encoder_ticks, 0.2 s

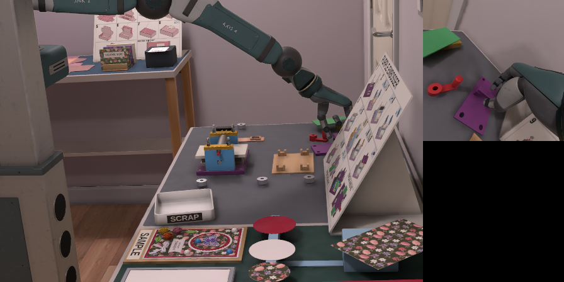R joints 75 85 41 13 2, 283 -743 47, 4 -5 -100, 23 -97 6, 14, tips 15 26 124, 15 67 125, 6 44 74. Torso joints 755. Base. Camera -1473 -798 591, 93 21 -30, 19 -98 -8
2896,3020,2514,2196,2076,14,15,26,124,15,67,125,6,44,74,755,0,0,2048

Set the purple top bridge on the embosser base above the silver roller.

2896,3032,2502,2194,2076,14,15,27,124,15,67,125,6,44,74,755,0,0,2048
